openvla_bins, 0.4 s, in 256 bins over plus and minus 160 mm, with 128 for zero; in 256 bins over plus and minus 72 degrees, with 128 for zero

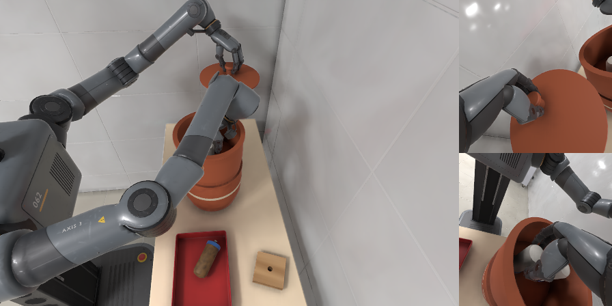R -71 -20 803, -1 67 74, -94 -25 21, 52, tips 17 12 124, 27 81 125, 6 81 125, -13 40 67. L 0 -321 947, 7 70 71, -91 -24 33, 19, tips 17 -29 123, 25 -65 125, 6 -64 124, -14 -58 121. Camera 908, 2 -68 -74

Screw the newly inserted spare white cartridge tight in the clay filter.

128 128 127 128 127 127 93 128 137 128 127 119 128 128 118 128 128 128 128 128 128 128 128 128 128 11 128 128 128 128 128 128 128 128 128 128 128 128
